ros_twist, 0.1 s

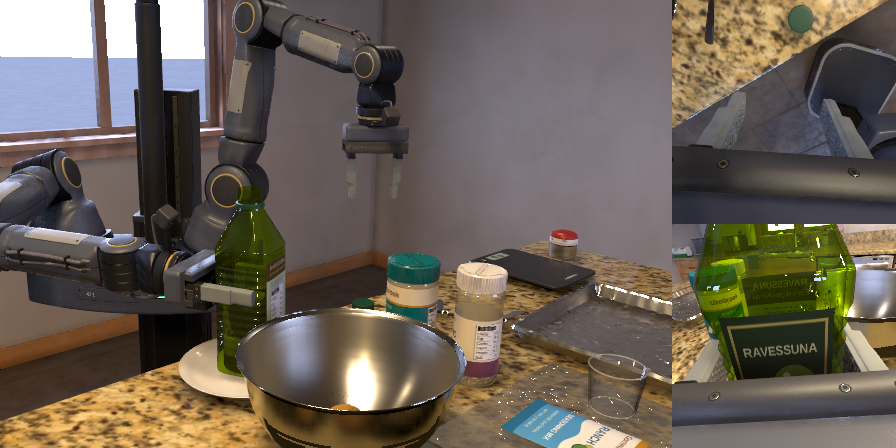R 562 320 138, 31 95 0, 95 -31 -1, 80. L 247 481 210, 0 0 -100, 16 -99 0, 66. Camera 1427 439 458, -97 -2 -25, -3 100 3

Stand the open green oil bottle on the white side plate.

right_twist: {linear: {x: 0.003, y: 0.004, z: -0.029}, angular: {x: 0.00, y: 0.00, z: 0.00}}
right_gripper: {position: 0.070}
left_twist: {linear: {x: 0.000, y: 0.000, z: 0.000}, angular: {x: 0.00, y: 0.00, z: 0.00}}
left_gripper: {position: 0.066}
